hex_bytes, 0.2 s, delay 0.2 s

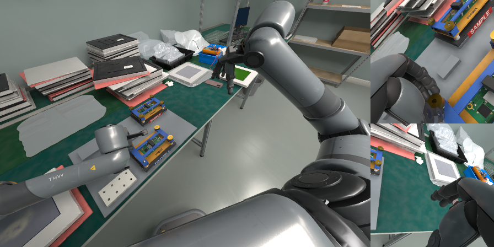R 147 262 441, 0 100 0, -29 0 96, 96, tips 17 -13 122, 29 106 123, 6 107 125, -18 107 121. L -254 488 296, -1 100 -1, 54 -1 -84, 20, tips 17 -28 123, 25 -66 125, 6 -65 125, -14 -42 56. Base. Camera 596, 0 75 66, 100 0 0

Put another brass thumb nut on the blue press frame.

8008008008008008000008008008008008008008008008008008008007FE80283A800800800F35800800800800800800800800800800800800800800800
